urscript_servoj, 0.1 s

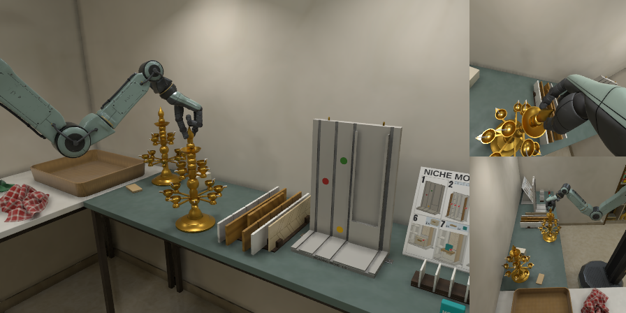R joints 17 31 98 -10 -94 13, 703 -203 1173, 0 0 -100, 83 -56 0, 4, tips 7 40 149, 34 72 151, 9 54 84, -13 50 74. Torso joints 827. Base. Camera -273 -1150 1484, 76 58 -29, 60 -80 -3
servoj([0.2883, 0.5494, 1.7119, -0.1793, -1.6394, 0.2346])
rq_move(246)
set_thumb([0.007, 0.040, 0.149])
set_index([0.034, 0.072, 0.151])
set_middle([0.009, 0.054, 0.084])
set_ring([-0.013, 0.050, 0.074])
set_torso([0.827])
set_base([0.000, 0.000, 0.0000])

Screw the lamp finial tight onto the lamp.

servoj([0.2878, 0.5480, 1.7135, -0.1806, -1.6403, 0.2348])
rq_move(255)
set_thumb([0.022, 0.052, 0.144])
set_index([0.026, 0.060, 0.145])
set_middle([0.008, 0.054, 0.085])
set_ring([-0.013, 0.050, 0.073])
set_base([0.000, 0.000, 0.0001])
